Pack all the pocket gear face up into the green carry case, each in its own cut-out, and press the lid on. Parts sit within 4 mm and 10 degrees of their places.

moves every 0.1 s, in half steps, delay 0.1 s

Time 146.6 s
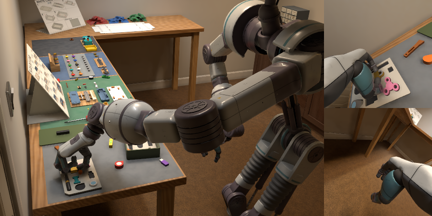C527 R576789671500600500430500572060t521518653i530598655m506598654e576652726 L420702521500600500592500540009t524464633i527423635m509444579e523613454

L500504500
hold
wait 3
Lt501497499i500503499
L500502500t500499500i500501500
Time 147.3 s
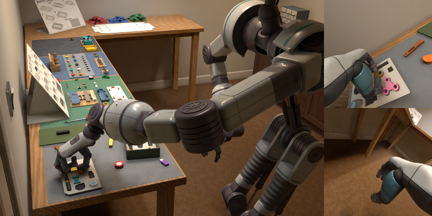C527 R576789671500600500430500572060t521518653i530598655m506598654e576652726 L420702521500600500592500540009t524464633i526424635m509444579e523613454

Lt500501500i500499500
hold
Li500499500
Lt500501499i500498500
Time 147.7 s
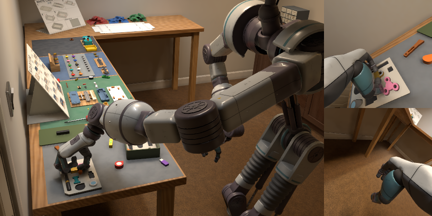C527 R576789671500600500430500572060t521518653i530598655m506598654e576652726 L420703521500600500592500540011t525465633i526423635m509444579e523614454

Lt500504500i499496500
Li499495501
L500500500t500501500
Lt500499500
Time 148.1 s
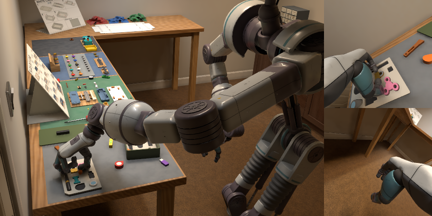C527 R576789671500600500430500572060t521518653i530598655m506598654e576652726 L420703521500600500592500540016t525469633i526419635m509444579e523613454

Li500498501
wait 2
L500482500
L498460501i499499501
L491438514500496500500i500499500m500501504e489468505
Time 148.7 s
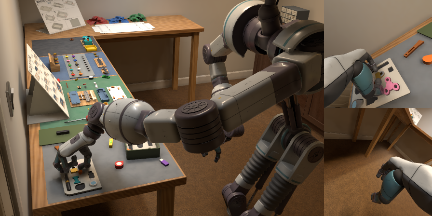C527 R576789671500600500430500572060t521518653i530598655m506598654e576652726 L420700521500600500592500540016t525467633i526418636m509444579e523613454

L486438535502492499500t499498500i500502499m500501514e476466525
L469454570500488500500i500501499e456482562
L455482595499484498500t500498500i500503499m500500508e444502596
L449498609499482498500i500501500m500500503e439512619
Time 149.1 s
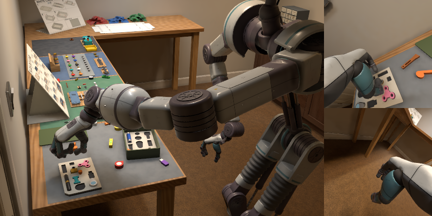C527 R576789671500600500430500572060t521518653i530598655m506598654e576652726 L414690533500600501588500547013t524466633i526419635m509446592e516608464

L447500608498482501500i500499500m500500501e446510623
L456506592500484503500t500499500i500501500m500500499e458512612
L466516572500488503500m500499500
L479520545498492501500i500500501
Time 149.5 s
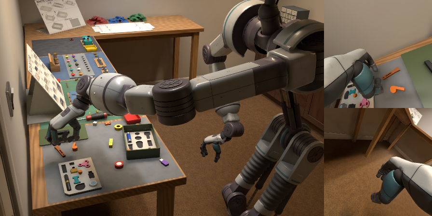C527 R576789671500600500430500572060t521518653i530598655m506598654e576651726 L405691551501600501583499556011t524465633i526419635m509446592e508610483

L487520527t500498499i500502499m500500499
L493512510t500499500i500501500m500500501
L498508504
Lt500498500i500502500m500500498
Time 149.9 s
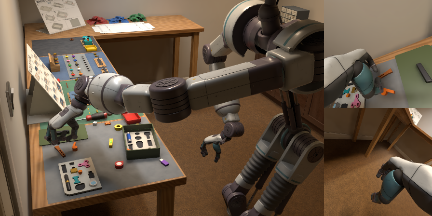C527 R576789671500600500430500572060t521518653i530598655m506598654e576651726 L403694556501600500581500558010t524463633i526421635m509445593e505613493

Lt500500501i500500501m500500501
Lt500499500i500501500m500501500
Li500499500m500500501
L497502500
L484514505
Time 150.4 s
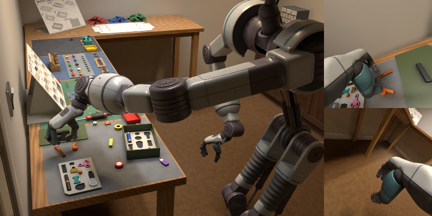C527 R576789671500600500430500572060t521518653i530598655m506598654e576651726 L403694556500600500582500558008t524462633i526421635m509446593e505613493

L471528508500498500500t500501500
L473542510
L480546507e498522531
L492538503e500516517
